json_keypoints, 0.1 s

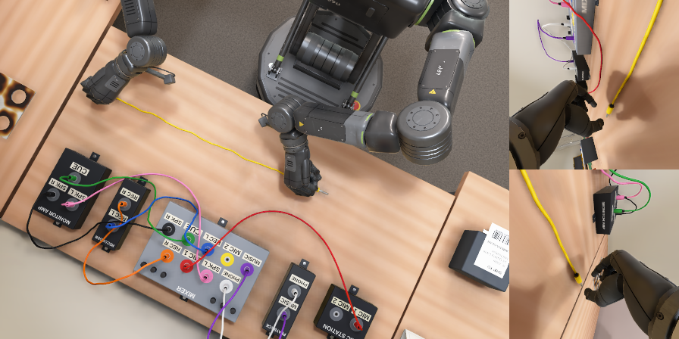R 542 -504 44, 3 -74 -67, 100 4 0, 16, tips 15 25 124, 15 68 125, 6 44 74, -10 40 66, -21 39 60. L 518 119 46, -2 74 -67, -100 -3 0, 15, tips 15 -26 124, 15 -68 125, 6 -43 74, -10 -40 66, -21 -39 60. Base. Camera 663 9 1150, -10 -4 -99, -45 89 1
{"right": {"points": [538.3, -415.1, 124.5, 524.1, -504.9, 44.3, 559.8, -503.5, 44.3], "thumb": [15.3, 25.5, 124.1], "index": [15.2, 68.4, 125.3], "middle": [6.2, 43.9, 74.0], "ring": [-9.8, 40.4, 65.8], "little": [-21.4, 39.3, 59.7]}, "left": {"points": [520.8, 30.0, 125.9, 500.4, 118.8, 45.8, 535.5, 119.9, 45.7], "thumb": [15.1, -25.8, 124.2], "index": [15.3, -68.5, 125.3], "middle": [6.1, -43.4, 73.7], "ring": [-9.9, -40.4, 66.1], "little": [-21.5, -38.6, 59.6]}, "base": [0.0, 0.0, 0.000]}

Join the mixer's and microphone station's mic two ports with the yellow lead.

{"right": {"points": [538.5, -414.8, 124.8, 524.3, -504.4, 44.4, 559.8, -503.0, 44.4], "thumb": [15.2, 25.5, 124.2], "index": [15.0, 68.5, 125.2], "middle": [6.1, 44.3, 73.7], "ring": [-9.8, 40.3, 65.4], "little": [-21.1, 39.2, 59.0]}, "left": {"points": [520.7, 30.3, 126.1, 500.3, 118.9, 45.9, 535.3, 120.0, 45.9], "thumb": [15.2, -25.8, 124.2], "index": [15.2, -68.7, 125.1], "middle": [6.1, -43.5, 74.0], "ring": [-9.9, -40.3, 65.4], "little": [-21.3, -38.6, 59.7]}, "base": [0.0, -0.1, 0.000]}
